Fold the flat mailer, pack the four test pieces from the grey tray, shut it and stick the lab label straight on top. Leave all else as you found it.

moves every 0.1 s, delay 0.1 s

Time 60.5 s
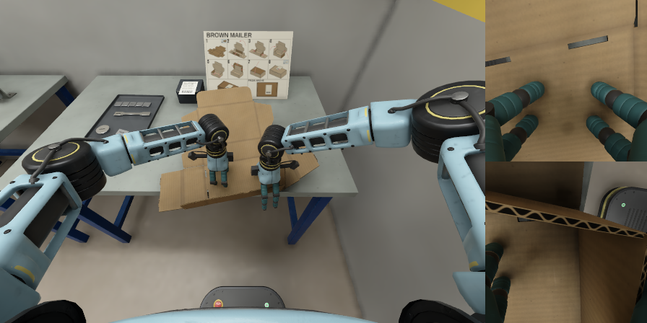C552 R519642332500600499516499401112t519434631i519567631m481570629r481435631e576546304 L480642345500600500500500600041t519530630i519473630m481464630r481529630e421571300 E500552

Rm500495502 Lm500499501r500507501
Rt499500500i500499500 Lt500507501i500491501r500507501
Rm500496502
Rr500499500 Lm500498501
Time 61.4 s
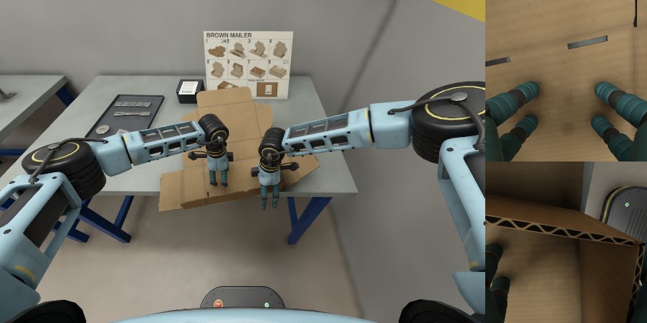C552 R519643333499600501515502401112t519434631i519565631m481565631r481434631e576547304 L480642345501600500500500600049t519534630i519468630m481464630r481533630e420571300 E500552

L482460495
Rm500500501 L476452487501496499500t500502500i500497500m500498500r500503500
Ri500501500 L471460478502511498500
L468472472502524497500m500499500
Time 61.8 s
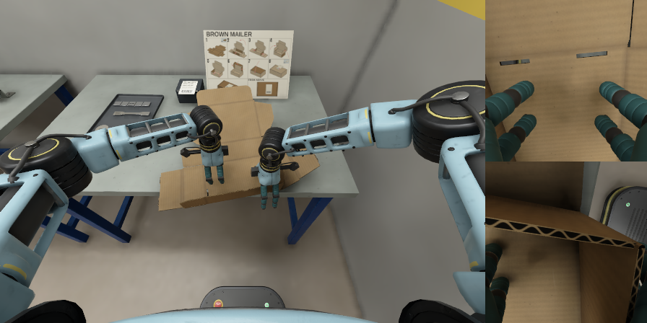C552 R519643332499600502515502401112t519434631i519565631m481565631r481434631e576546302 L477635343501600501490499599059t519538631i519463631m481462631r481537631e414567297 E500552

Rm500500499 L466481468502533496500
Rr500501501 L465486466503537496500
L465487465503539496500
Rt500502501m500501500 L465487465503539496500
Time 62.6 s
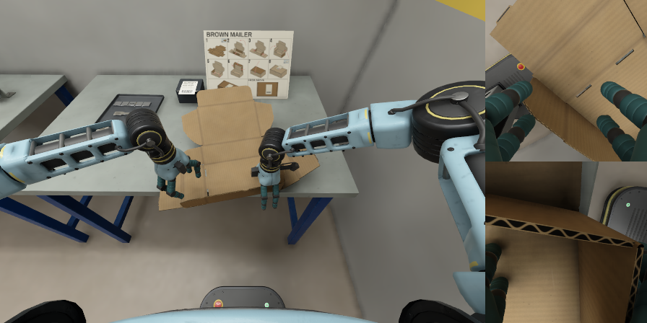C552 R519643332499600502515502401112t519433631i519567631m481567631r481433631e576546303 L455621323512599505557489582061t519539631i519461631m481461631r481539631e386561277 E500552

L497500457507539495500e479491465
Rr500503501 L502503457508539495500e482495466
Rm500498501 L504511458507537495500e485498469
Rt500503502 L504521462507533495500e490503473
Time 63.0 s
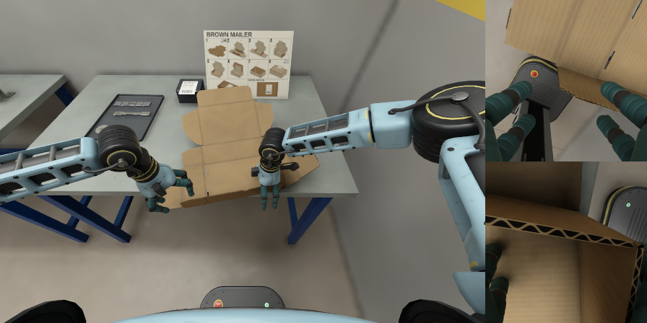C552 R519643332499600502515502401112t518433631i519567631m481567631r481433631e577546303 L452620312518598506581482555062t519539631i519461631m481461631r481539631e379558265 E500552

L503535474505524496500
L501546487
Rm500499500r500503501 L494540505
L488525519
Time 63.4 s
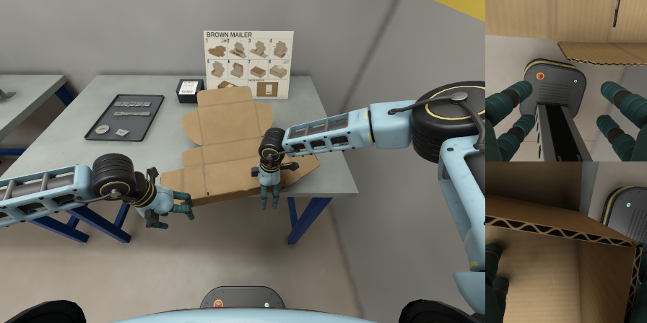C552 R519643333499600502515502401112t519433631i519567631m481566631r481433631e576546303 L454630301525597506594474522062t519539631i519461631m481461631r481539631e377560259 E500552

Rt500504501 L485509530
L488500536
L496497539
L504495539
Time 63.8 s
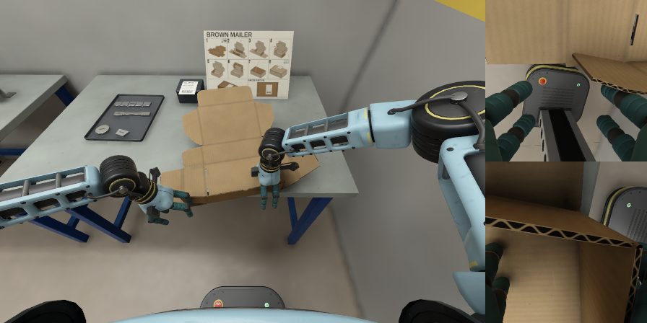C552 R519643333499600502515502401112t519434631i519567631m481565631r481434631e576546303 L450636308526596505594473520062t519539631i519461631m481461631r481539631e378562261 E500552

Rm500501500 L514495536
Rt499504501r500504502 L522495532
Rr500505502 L530496527t500500501e521503534
L535497522t500500501e524505534
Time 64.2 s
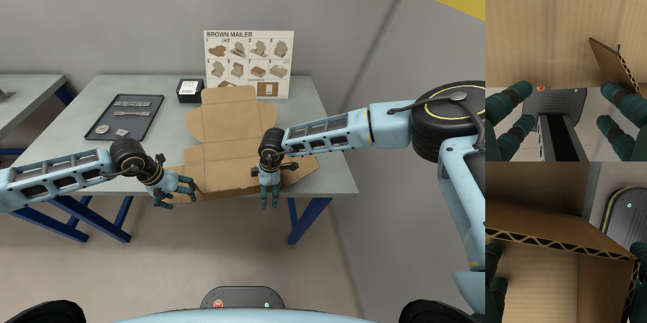C552 R519643332500600502515503401112t519433631i519567631m481566631r481432630e576546302 L451635318526596505594474520061t519539631i519461631m481461631r481539631e382564268 E500552

Rr500506503 L538499514e524505531
L540500506e523506527
Rt500504502r500506503 L537501498r500506501
Ri500499500 L529501494r500507501
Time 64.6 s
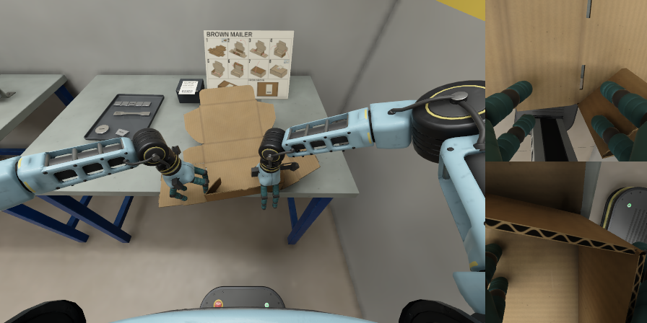C552 R519643332499600503515503401112t518433630i519567631m481566631r481432631e577546302 L463634325526596505594474521061t519539632i519461631m481461631r481534630e389565278 E500552

Rr500507502 L503500496r500507500
Rt500505502 L477498500r500506500
Rr500507502 L455496499
L446494496
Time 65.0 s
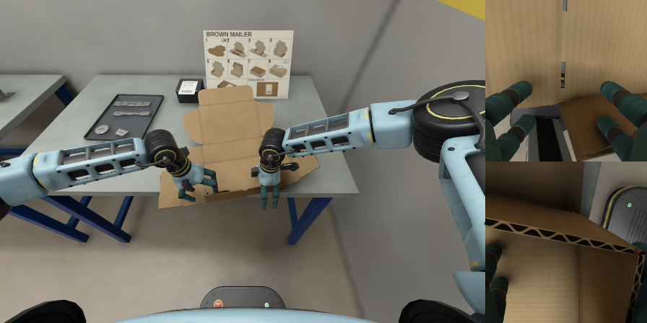C552 R519643332499600503516503401112t519433631i519566631m481566631r481433631e576546302 L468634324526597505594474521061t519539632i519461631m481461631r481539631e390565280 E500552

Rr500507503 L445492499503501496500
L449491507507501491500r500498500
L459491523512502484500r500497500
Rt499505502 L469492538517503478500
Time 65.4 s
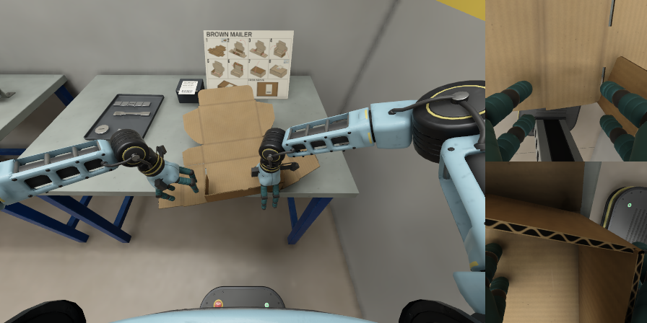C552 R519643332499600503516503401112t519433631i519566631m481566631r481433631e577546302 L450631325530595508593469519061t519539632i519461631m481461631r481542631e381562268 E500552

Rm500499499r500508502 L477492549520503474500
L480492555522503472500t500500499
L481492557523503471500r500499500
Rt500505502 L481494557524502471500i500500501
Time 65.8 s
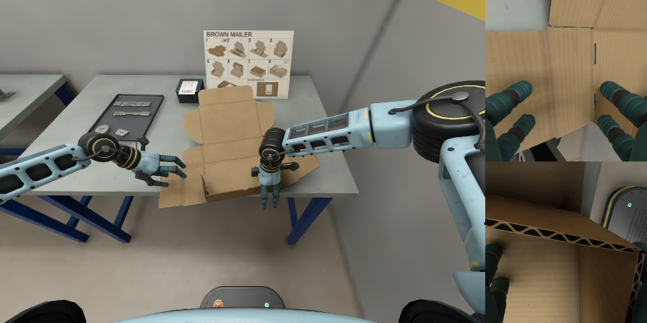C552 R519643332499600503515503401112t518434631i519566631m481566631r481434631e577546302 L442629338553582522583444508061t519539631i519461630m481461631r481540631e378562261 E500552

Ri500501500r500507503 L485500554525502471500
Rm500500501 L490508549524502471500
R501505497 L505515541522501473500
Rm500500501 L519518533518500477500
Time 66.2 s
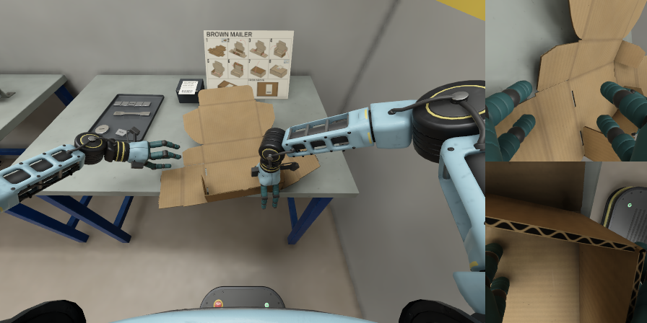C552 R519643332499600503515503401112t519434631i519566631m481566630r481434631e577546302 L438627355576554536561422488062t519539631i519461631m481461631r481539631e382571264 E500552

L530514523513500485500
Rr500508503 L534508514507499492500
Ri500499500 L530499499503499498500
L527490486500498502500e487490490
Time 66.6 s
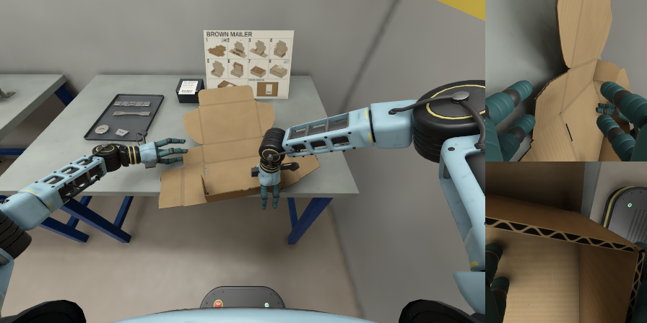C552 R519643332499600503515503401112t519434631i519567631m481566631r481434631e577546302 L443632364585532543545414474062t519539631i519461631m481459631r481539631e391584270 E500552

Rt499505502e494504502 L529483479498498504500m500506501
L527477481497496507500m500505501
Rt499505502 L529476485496495509500
L533478490496495511500m500505500
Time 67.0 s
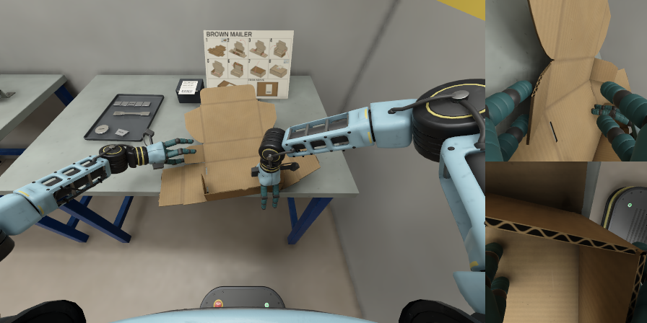C552 R519643332499600503515503401112t519434631i519566631m481566631r481434631e576546302 L451628360582535545549416476061t519539631i519461631m481459631r481539631e387579267 E500552

L537482495497494512500
L539486499498494513500
L541492503498493514500
L539497507498493514500
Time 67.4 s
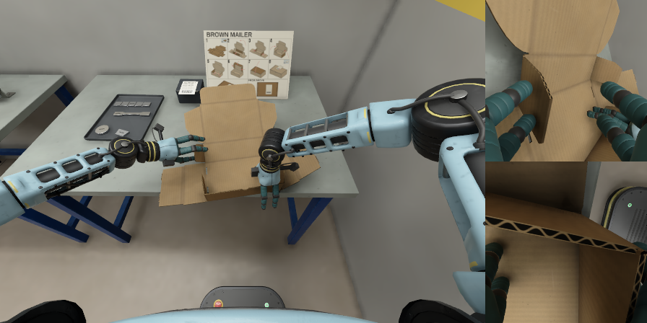C552 R519643332499600503515503401112t519434631i519566631m481566631r481434631e576546302 L462622358574547548561423483061t519539631i519461631m481462631r481539631e384570270 E500552

Rt498505502 L532502508498494513500m500502500e531442546
Re498506501 L523505509499495511500e525470532
L517508509499495510500e519499519
Ri500501500r500509503 L516510511499495509500m500501500e515515513
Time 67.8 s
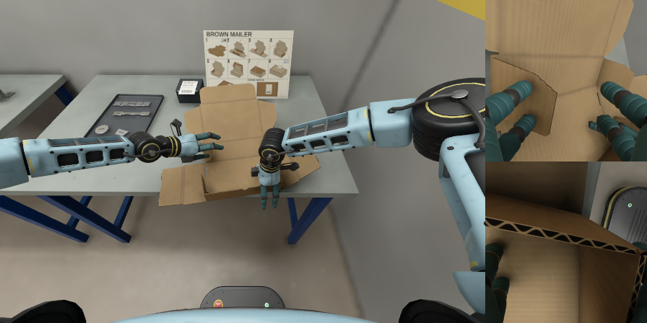C552 R519643332499600503515503401112t518434631i519566631m481566631r481434631e576545302 L473622360563558552572432488061t519539631i519461631m481462631r481539631e392553283 E500552

Rt499504501 L515511512498494509500
L510509509
Ri500499500 L499501501500499500500m500499500
L487494492501503494500
